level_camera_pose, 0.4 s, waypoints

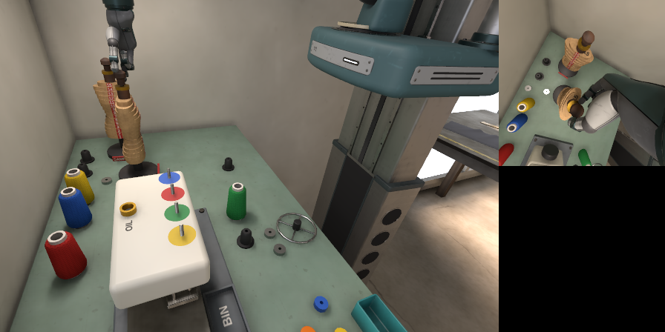R -310 168 653, 5 80 -60, -5 60 80, 22, tips 15 21 124, 15 73 126, 7 44 74. Base. Camera 478, 4 54 84, 100 -7 0
R422542413505580440495560580022t500500500i500500500m500500500 B500500500

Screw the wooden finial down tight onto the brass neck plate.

R422542413550580467434560544022
